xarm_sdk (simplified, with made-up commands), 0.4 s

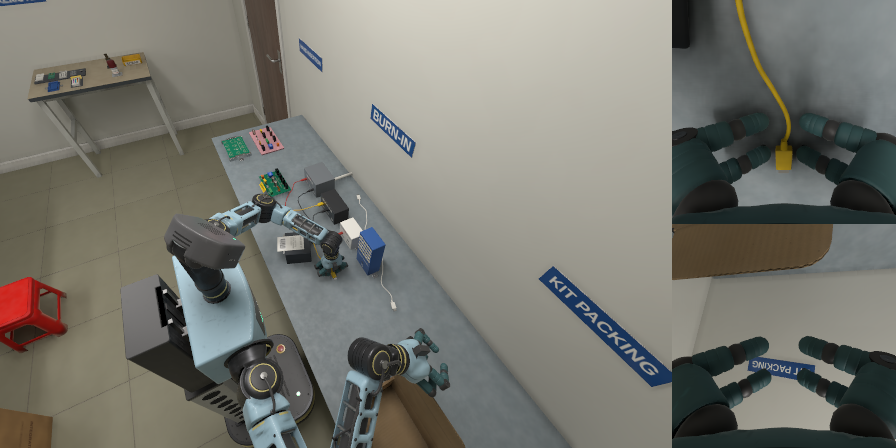R 463 -388 393, 77 -28 -58, 24 96 -14, 25, tips 19 -20 109, 19 20 109, -19 20 109, -19 -20 109. L 455 149 -8, 0 0 -100, 100 -9 0, 25, tips 19 21 109, 19 -21 108, -19 -20 108, -19 20 108. Base. Camera 148 -437 1146, 30 55 -78, 89 -46 2
right.set_servo_cartesian([463.4, -388.3, 392.7, -166.4, 53.7, 177.0])
right.set_gripper_position(188)
right.move_thumb(18.6, -20.5, 108.8)
right.move_index(18.6, 20.4, 109.1)
right.move_middle(-18.6, 20.4, 109.1)
right.move_ring(-18.6, -20.4, 109.1)
left.set_servo_cartesian([454.7, 148.5, -7.9, 179.8, -0.1, 84.8])
left.set_gripper_position(191)
left.move_thumb(18.6, 20.7, 108.6)
left.move_index(18.6, -20.6, 108.4)
left.move_middle(-18.6, -20.5, 108.3)
left.move_ring(-18.6, 20.1, 108.4)
base.move(0.0, 0.0, 0.0)

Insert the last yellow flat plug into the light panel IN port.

right.set_servo_cartesian([464.1, -388.1, 392.7, -166.2, 53.6, 177.2])
right.set_gripper_position(191)
right.move_thumb(18.6, -20.2, 108.0)
right.move_index(18.6, 20.5, 108.7)
right.move_middle(-18.6, 20.5, 108.7)
right.move_ring(-18.6, -20.5, 108.7)
left.set_servo_cartesian([454.5, 148.3, -12.2, 180.0, -0.1, 84.8])
left.set_gripper_position(87)
left.move_thumb(18.6, 13.1, 109.7)
left.move_index(18.6, -13.8, 109.5)
left.move_middle(-18.6, -13.7, 109.4)
left.move_ring(-18.6, 13.4, 109.6)
base.move(0.1, 0.0, 0.0)
